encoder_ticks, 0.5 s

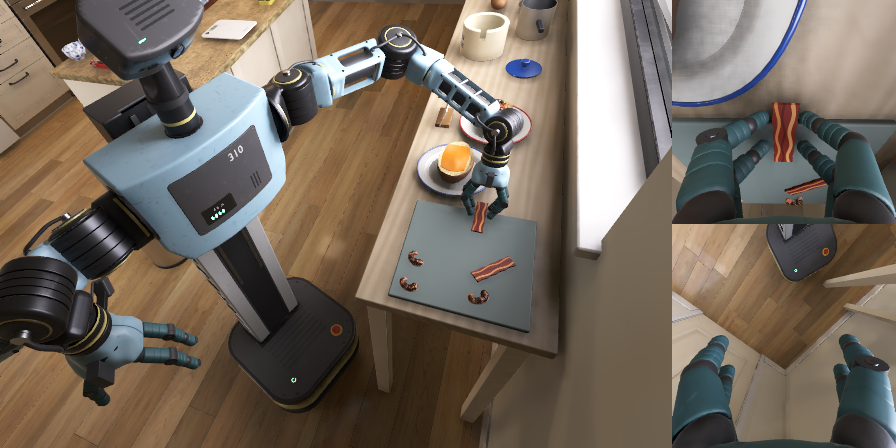R joints 122 90 -87 139 118 -112 -7, 275 -298 268, 0 0 -100, 48 88 0, 112, tips 19 -66 131, 19 66 131, -19 66 131, -19 -66 131. L joints 93 80 -112 86 -73 65 20, 454 449 26, 8 -24 -97, 94 35 0, 31, tips 19 24 131, 19 -23 131, -19 -24 131, -19 23 131. Torso joints 716. Base. Camera 647 -202 788, -48 40 -78, 75 65 -12
3436,3069,1063,3629,3393,769,1974,112,19,-66,131,19,66,131,-19,66,131,-19,-66,131,3107,2956,773,3023,1216,2793,2278,31,19,24,131,19,-23,131,-19,-24,131,-19,23,131,716,0,0,2048

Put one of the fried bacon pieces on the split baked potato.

3436,3069,1063,3629,3393,769,1973,112,19,-66,131,19,66,131,-19,66,131,-19,-66,131,3081,2975,785,2989,1316,2769,2182,31,19,23,131,19,-24,131,-19,-24,131,-19,23,131,716,0,0,2048
